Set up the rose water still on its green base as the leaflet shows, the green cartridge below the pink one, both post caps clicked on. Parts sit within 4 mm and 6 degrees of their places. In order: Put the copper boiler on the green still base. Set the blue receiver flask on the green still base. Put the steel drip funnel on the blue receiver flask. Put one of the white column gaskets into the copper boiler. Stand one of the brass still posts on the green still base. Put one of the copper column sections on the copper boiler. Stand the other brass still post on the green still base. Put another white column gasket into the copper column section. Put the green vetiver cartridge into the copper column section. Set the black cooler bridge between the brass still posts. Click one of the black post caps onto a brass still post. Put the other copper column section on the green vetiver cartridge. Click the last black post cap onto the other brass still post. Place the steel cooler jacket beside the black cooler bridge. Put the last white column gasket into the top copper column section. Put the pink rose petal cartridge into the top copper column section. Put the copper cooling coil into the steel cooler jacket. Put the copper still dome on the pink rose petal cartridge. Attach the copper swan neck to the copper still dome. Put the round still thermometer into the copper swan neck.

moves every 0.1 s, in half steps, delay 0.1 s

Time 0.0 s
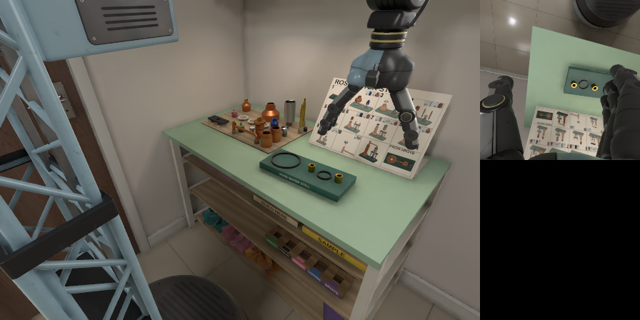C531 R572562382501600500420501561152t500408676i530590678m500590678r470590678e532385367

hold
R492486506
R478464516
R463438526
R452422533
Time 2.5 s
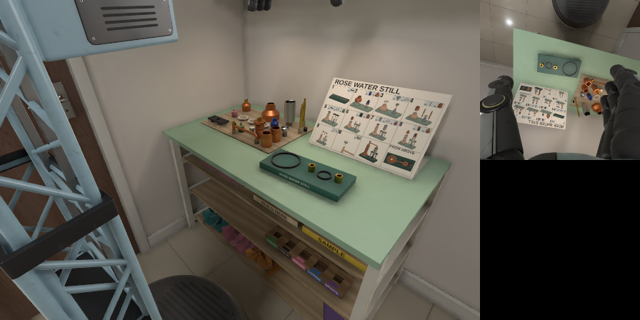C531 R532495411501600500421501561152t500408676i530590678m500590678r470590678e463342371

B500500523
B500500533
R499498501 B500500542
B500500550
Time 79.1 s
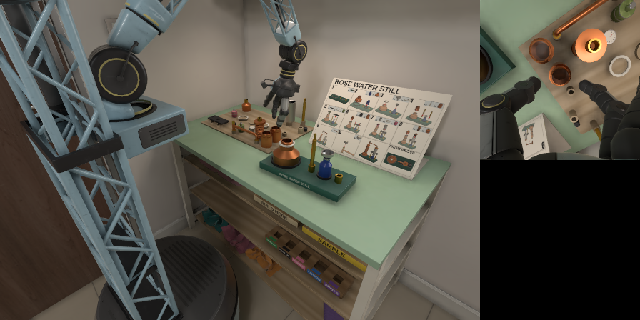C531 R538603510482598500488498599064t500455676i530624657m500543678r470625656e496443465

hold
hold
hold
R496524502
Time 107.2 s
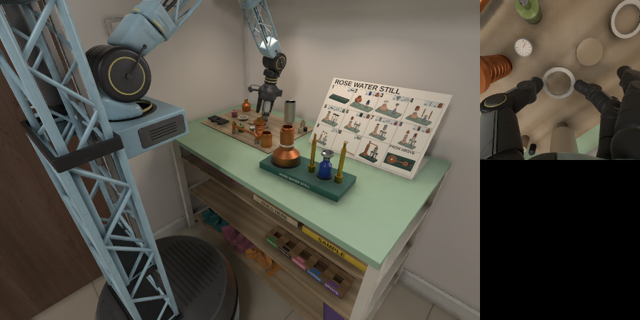C531 R527618551484599503505498600051t500459676i530598674m500534678r470599675e489459495

hold
hold
R512480487
R521460474
R531440456
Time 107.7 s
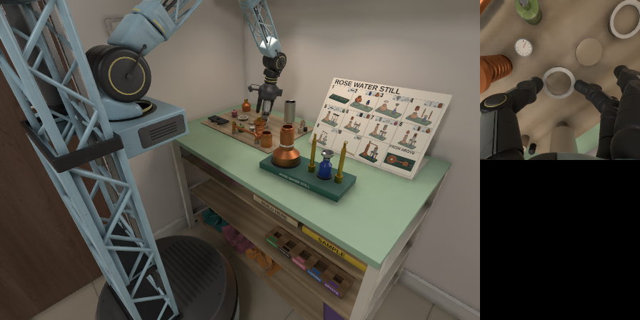C531 R527617550484599502505499600051t500459676i530595676m500534678r470599675e489459495

R531434446
R526430433499500502500
R519432418
R512440408
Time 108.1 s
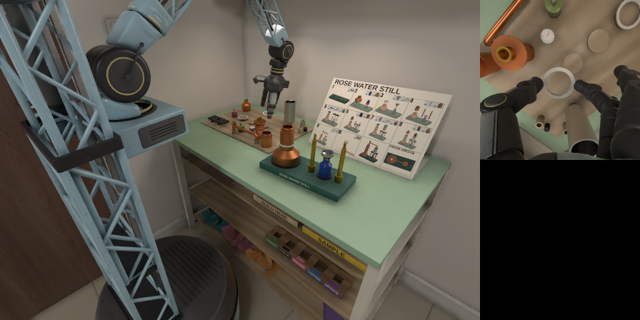C531 R533604540484599503505498600051t500459676i530595676m500534678r470599675e488449485

R508446403
R508452400
R507454397496500502500
R510458397
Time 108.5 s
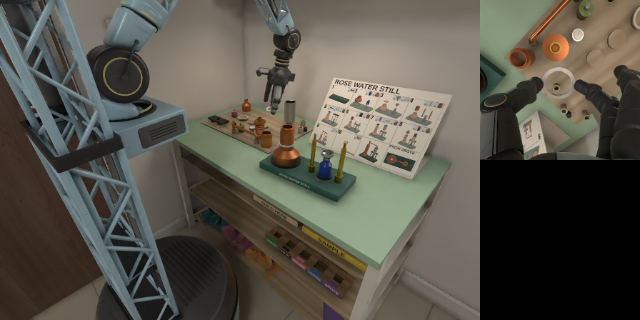C531 R535592520484599503505498600051t500459676i530595676m500534678r470599675e486438471

R510460397e480464449
R510464397
R509466395
R510468394
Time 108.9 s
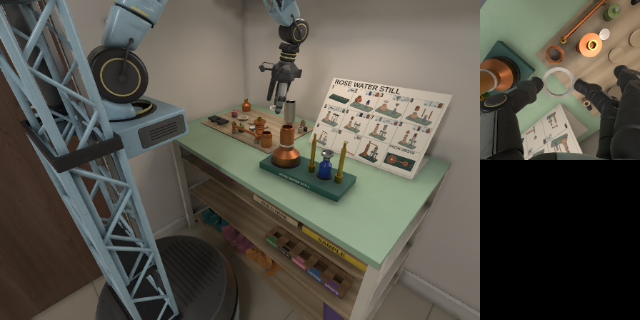C531 R537584499483599502505499600051t500459676i530595676m500534678r470599675e482430460

R513470393
R514478392496500502500
R514486392
R513500399
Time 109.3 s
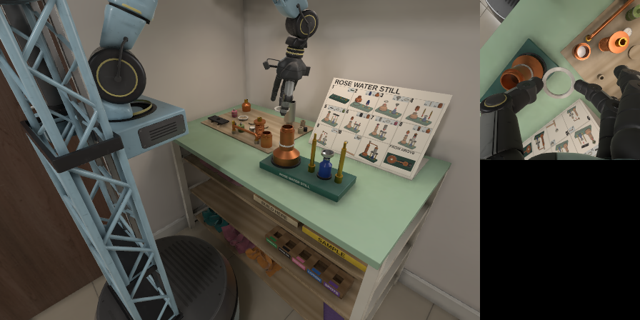C531 R539578478483599501505500600051t500459676i530595676m500534678r470599675e479425449

R511508409
R508518427
R508520444
R505514469
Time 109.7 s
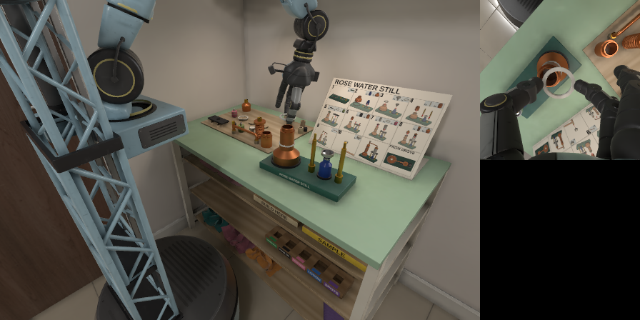C531 R541580459482598500505501600051t500459676i530595676m500534678r470599675e480424442

hold
hold
hold
hold
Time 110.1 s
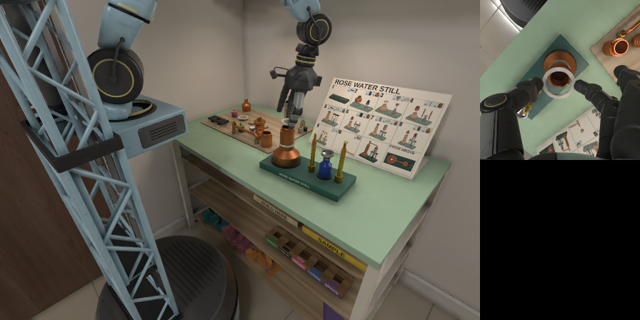C531 R542581455482598500505501600051t500459676i530595676m500534678r470599675e482425440

R496510499
R490520500498500499500
R490524500
R494520501
